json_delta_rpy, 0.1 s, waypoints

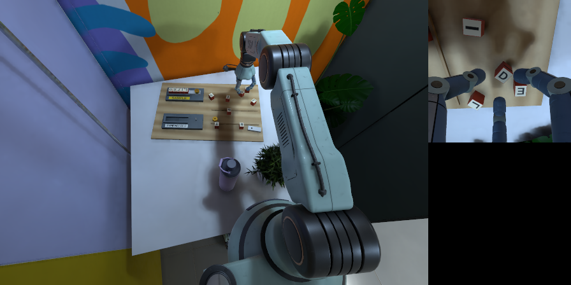R 666 -85 821, -1 0 -100, 68 -74 -1, 41, tips 0 -29 147, 25 14 147, -25 14 147. Base. Head -12 63. Camera 31 197 1545, 44 -9 -89, -21 -98 0

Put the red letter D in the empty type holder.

{"arm": {"position": {"x": -3.4, "y": -2.4, "z": -0.1}, "rotation": {"roll": 0.0, "pitch": 0.0, "yaw": -8.5}, "thumb": {"thumb_x": 0.0, "thumb_y": -0.5, "thumb_z": 0.0}, "index": {"index_x": -0.6, "index_y": -0.8, "index_z": 0.0}, "middle": {"middle_x": 0.6, "middle_y": -0.8, "middle_z": 0.0}}, "base": {"forward": 0.4, "left": 0.2, "turn_left": 0.0}, "head": {"pan": -0.1, "tilt": -0.6}}
